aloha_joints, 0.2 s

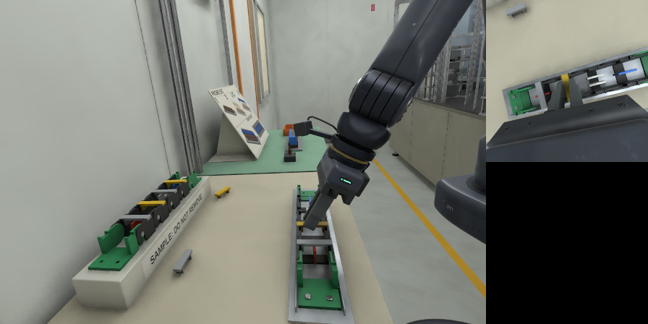R joints -9 30 111 135 -18 68, 496 23 927, 44 -15 -88, -31 -95 1, 12. Torso joints 523. Base. Camera 641 442 1179, -8 -95 -30, -99 12 -11
[-0.165, 0.530, 1.945, 2.357, -0.320, 1.192, 0.11, 0.523, 0.000, 0.000, 0.000]

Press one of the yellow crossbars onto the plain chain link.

[-0.164, 0.545, 1.943, 2.361, -0.314, 1.190, 0.00, 0.522, 0.000, 0.000, 0.000]
